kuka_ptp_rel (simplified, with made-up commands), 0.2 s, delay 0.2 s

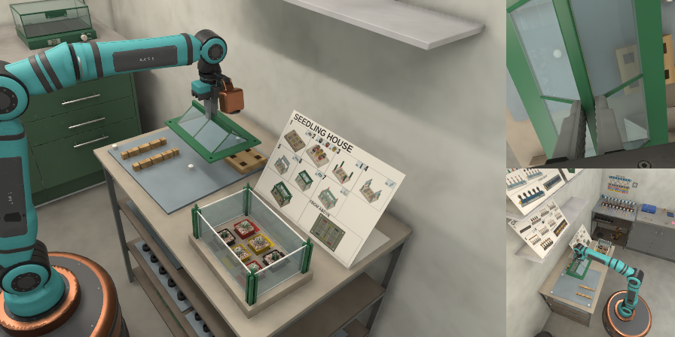R joints 17 6 86 0 88 81, 688 -194 233, 1 1 -100, 99 -15 1, 12. Base. Camera -60 -1062 865, 60 54 -60, 69 -72 4

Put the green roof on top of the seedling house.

PTP_REL {A1 4.08, A2 -0.17, A3 -0.54, A4 0.02, A5 0.71, A6 -4.08}
GRIP(0.5)
